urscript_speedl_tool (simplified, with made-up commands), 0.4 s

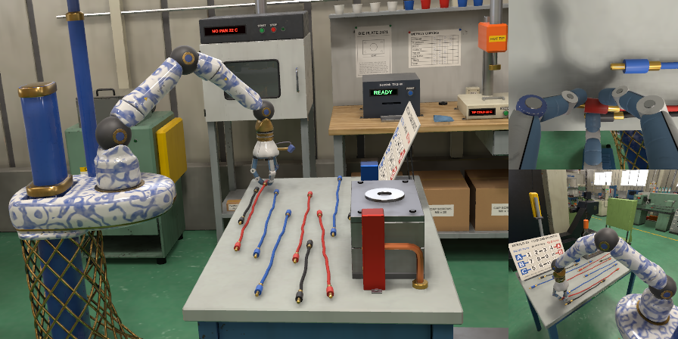R 5 649 2282, -1 100 -2, -62 -2 -79, 18, tips 0 -17 145, 14 7 145, -16 9 146. Base. Camera 1525, -2 26 97, 100 6 0

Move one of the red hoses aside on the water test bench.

speedl(in_tool([-0.048, -0.081, 0.042, 0.00, 0.00, 0.00]), a=5)
rq_move(250)
set_thumb([0.000, 0.000, 0.000])
set_index([0.000, 0.000, 0.000])
set_middle([0.000, 0.000, 0.000])
set_base([0.000, 0.000, 0.000])
